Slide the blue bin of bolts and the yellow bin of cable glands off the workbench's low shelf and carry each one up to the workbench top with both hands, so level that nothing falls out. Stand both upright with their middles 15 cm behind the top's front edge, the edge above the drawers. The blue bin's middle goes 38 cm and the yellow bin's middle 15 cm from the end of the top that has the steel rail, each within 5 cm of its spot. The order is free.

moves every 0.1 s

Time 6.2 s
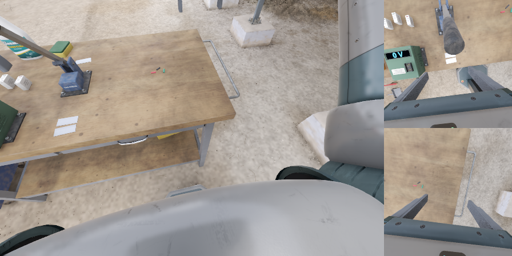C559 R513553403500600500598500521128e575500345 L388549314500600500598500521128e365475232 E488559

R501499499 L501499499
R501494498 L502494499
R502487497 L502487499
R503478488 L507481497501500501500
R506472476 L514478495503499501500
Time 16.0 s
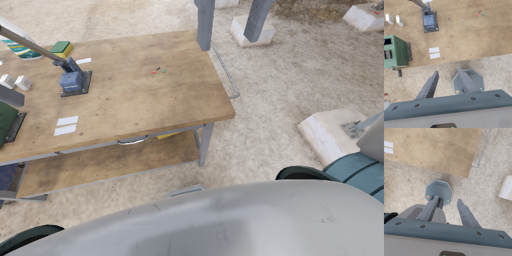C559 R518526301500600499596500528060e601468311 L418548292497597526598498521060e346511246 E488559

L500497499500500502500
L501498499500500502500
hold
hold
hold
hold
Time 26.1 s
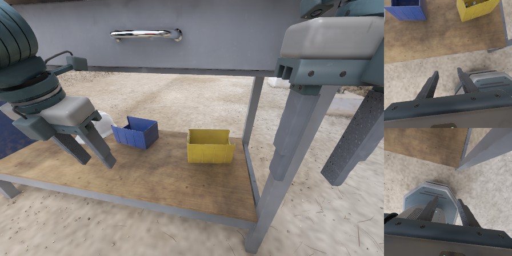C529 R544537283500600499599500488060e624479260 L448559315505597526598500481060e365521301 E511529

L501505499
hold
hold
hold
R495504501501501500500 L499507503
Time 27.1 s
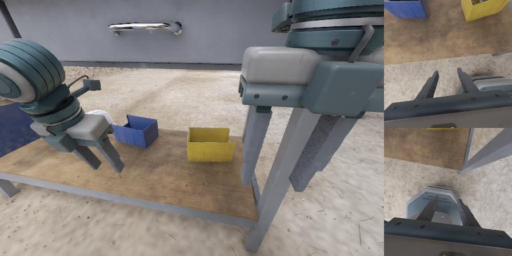C529 R533544286501600505598500481060e616475263 L448572324504596528599500484060e363528303 E511529

R470525508506507499500 L514539547503496499500
R475525508506507499500 L520534551503497499500
R480523507506506500500 L525527554503497500500
R484522507505506500500 L529522555503497500500e528505533
R488521506505506500500 L532518556503497500500
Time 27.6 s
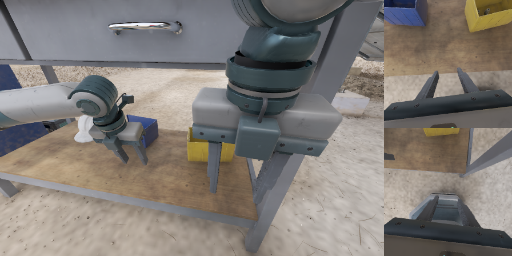C529 R524553289504599512596500472060e603470267 L457585344503595530599500489060e371534314 E511529

R490520506505505499500e479493502 L533514556504498500500
R493519505504505499500e481494501 L535511556503498500500
R495518505504504499500 L536508556503498499500
R497517505504504499500 L537506556503498499500
R499517505504504499500 L537505556503498499500
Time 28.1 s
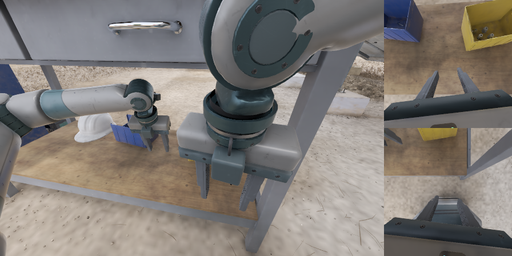C529 R520563292507598519593500464060e594467267 L473591370503594533600500492060e387536328 E511529

R500516504503504499500 L538503555503498500500
R501516504503504499500 L539501555503498500500e547500526
R502515503503503499500 L540500555503498500500e549498524
R502514503503503500500 L539498554
R503513503502503500500 L537498550502498499500
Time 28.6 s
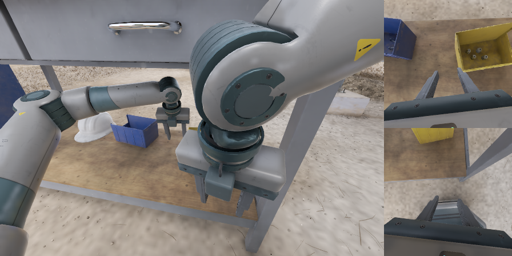C529 R520570294510597522591500459060e589466269 L489593394501594535600500495060e407536339 E511529

R503512503502503500500 L533497545
R502509503502502499500e492498501 L526497535502499500500
R501507502 L519497525502499500500
L511497514
hold
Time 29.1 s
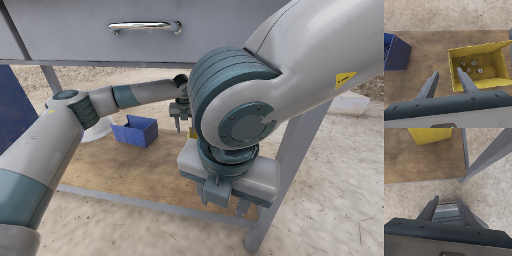C529 R521573295511596524590500457060e586465269 L498592406501593536600500497060e422537344 E511529

L502498502
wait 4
R501499499
L501498500
hold
R500499499
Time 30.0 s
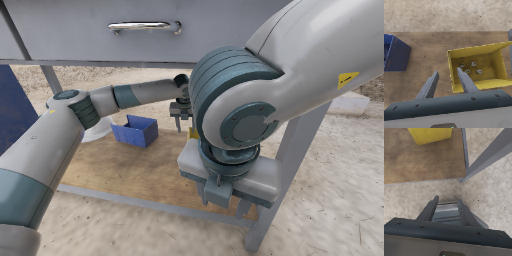C529 R521573295511596524590500457060e586465269 L499592407501593537600500497060e422537344 E511529

L500499500
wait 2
L500504501500500500496
L500510503500500500488
L501519506499500500500
L501526508499500500491e506513504
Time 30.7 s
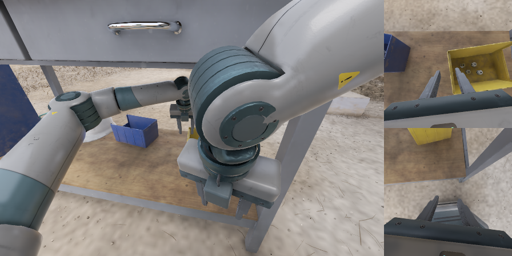C529 R521573295511596524590500457060e586465269 L499595408501593536600500497048e423539345 E511529

L502531509498500500500
L502530509498500500496
L501525508
L501519506
L501510503
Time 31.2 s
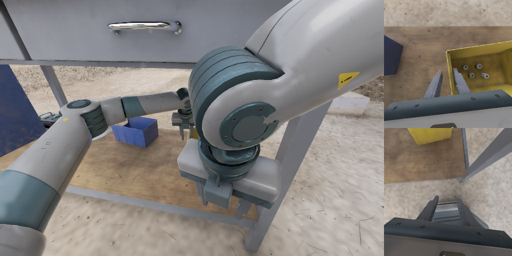C529 R521573295511596524590500457060e586465269 L499608412501594534600500497035e425545346 E511529

hold
L500500500
L500499500500500500465
hold
hold
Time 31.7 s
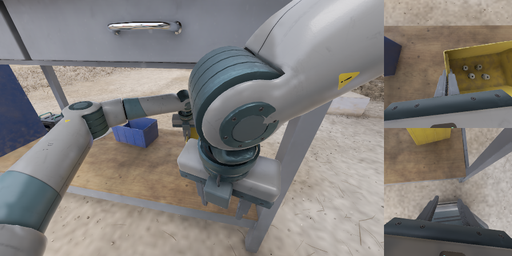C529 R521573295511596524590500457060e586465269 L500609412502594534600499497003e426546346 E511529

hold
L499499498
R502500500 L499499493500501502500
R504501501 L498499486500502502500
R507504502 L497499477500505502500
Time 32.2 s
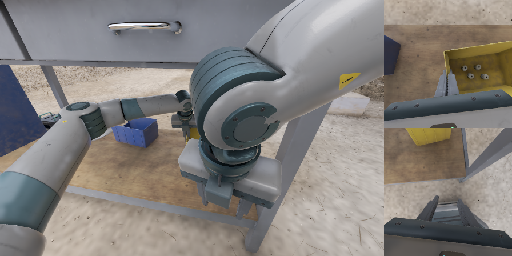C529 R522573295511596524590500457060e587466269 L500609411503594534600498497003e424546346 E511529

R509506503 L496499468500506502500e482497495
R512508504500501500500 L496499458500508502500e480495494
R515509506 L496499451500509502500e478495493
R517511507 L498499446500510502500e479497493
R519512507 L498499444500511502500e481497493
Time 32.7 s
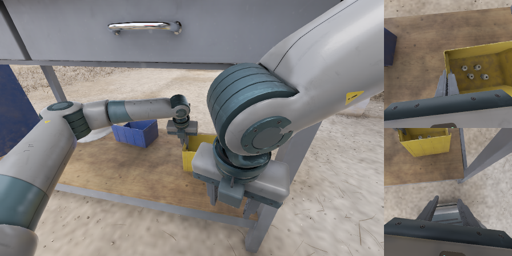C529 R527577297511597524590500457060e591468271 L498609392506594533599498486003e413545343 E511529

R521514508 L500499443500511502500e485497494
R522514508 L501499443500510502500e488497495
R523515509 L503499443500510502500e491496496
R524516510 L505499443500510502500
R525516510e519511505 L506500444500510502500
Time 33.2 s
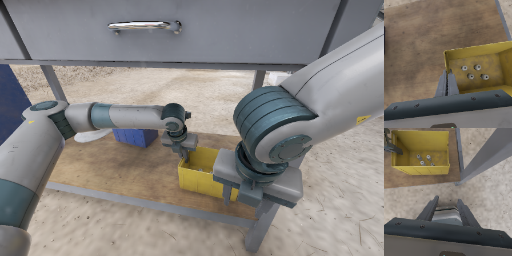C529 R536583301511597524590500457060e599472273 L499609370511594532596498472003e407543340 E511529

R525517510 L507500446500510502500
R524515509 L507500451500509502500
R521514508 L506500457501508502500
R517510506 L505500467501506502500
R512508504 L503499476500505502500
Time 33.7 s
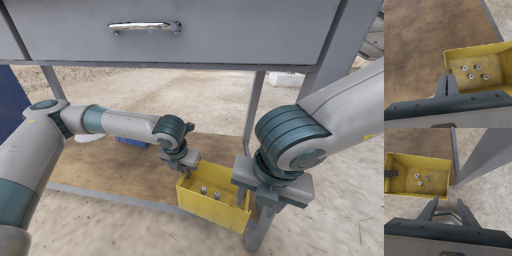C529 R546591305511597523590500457060e607477275 L501609347515594531591498459003e408543341 E511529

R507504503 L502499486500503502500
hold
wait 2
L500500500
hold
hold
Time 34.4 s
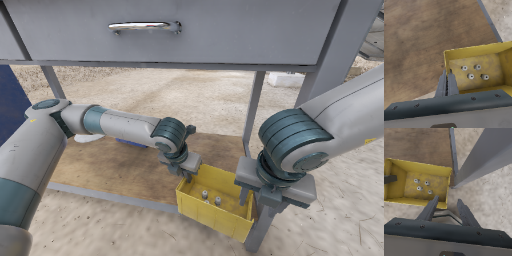C529 R548592306511596524590500457060e608478276 L502609344516594530590498457003e409543341 E511529

L500501500
hold
hold
hold
R501505501501500500497
R502512503501500500491
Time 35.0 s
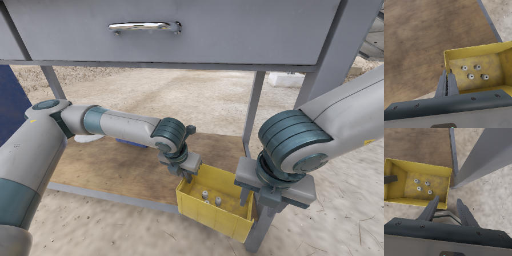C529 R548592306512596524590500457057e608478276 L502609344516594530590498457003e408543341 E511529

R503522505e495511517
R503530507500500500493e494515523
R504536508e493520528
R505539509500500500494e494524531
R505538509e496526530
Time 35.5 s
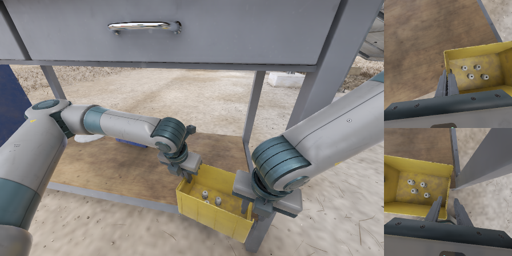C529 R550607310512596524590500457038e606485286 L502609344516594530590498457003e408543341 E511529

R504536509500500500497
R503529507e505531525
R503522505e511533521
R502512503e512525513
Re507513507
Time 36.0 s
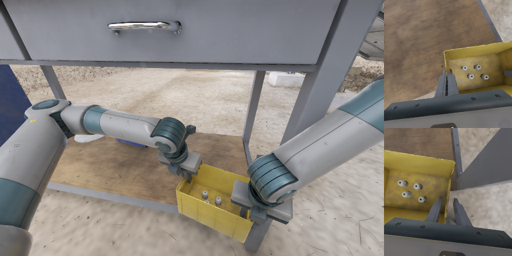C529 R551618312512596524590500457035e608497296 L502609344516594530590498457003e408543341 E511529

hold
R500499500501500500465
hold
hold
hold
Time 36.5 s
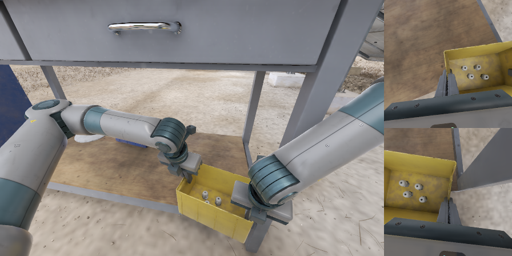C529 R551618313510596525590501457003e609499296 L502609344516594530590498457003e408543341 E511529

R501500499499500499500
R500500499499498499500 L496500497501498502500
R499500499499496498500 L492500492501496502500
R497500499499492498500 L486500485501492502500
R494498498499490498500 L482499480501490502500
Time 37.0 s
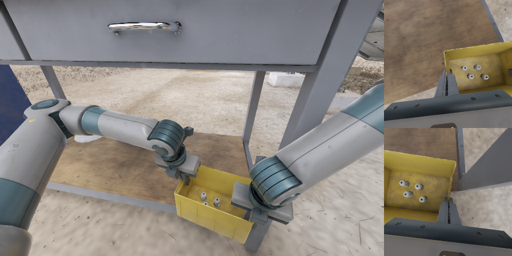C529 R550618313508596526593502463002e610499296 L500609340514594531593498463003e408543341 E511529

R491492498499489498500 L478492477500488502500e498488497
R487482497499489498500 L475482476500489502500e495481494
R484467497500491498500 L475466481501491503500e490470491
R482455496e488465477 L476454485e486465486
R481447496500497498500e489462472 L477447490501497502500e482463482
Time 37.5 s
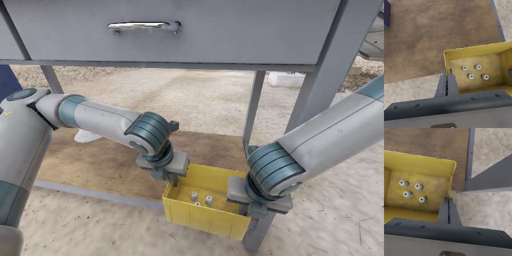C529 R543606311505596527597502476002e608492291 L489598332510594533597498476003e403534337 E511529

R481445495499498498500e490464470 L478444491500498502500e481464480
R483444493e494468470 L480444490500498502500e484465479
R485444491499499498500e497472470 L482443488e487465480
R488444489500499498500e500475470 L485443486501498502500e491465480
R491444487500499498500e502478469 L488443484e495465481
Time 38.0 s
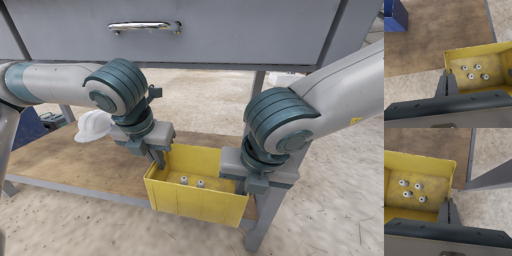C529 R536582308504596527598502479002e607479277 L482573327509594533598498479003e395519328 E511529

R495444484500499498500e505481468 L492443482e499465482
R497443482e507483468 L495443480500499502500
R501443479e509485467 L498443477500499502500
R504443476500499498500e511486465 L502443475
R509443473e513488463 L506443472
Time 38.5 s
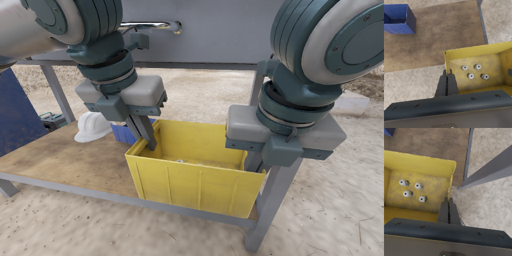C529 R535560301503596527598502480002e612472262 L480551319508594533598498480003e395504319 E511529

R512443470e517495470 L510443469501499502500
R516445468e521503478 L514445467
R519447466e523509487 L517447466
R522451466499500498500 L519451466e524455469
R523455467 L520455467e524456467
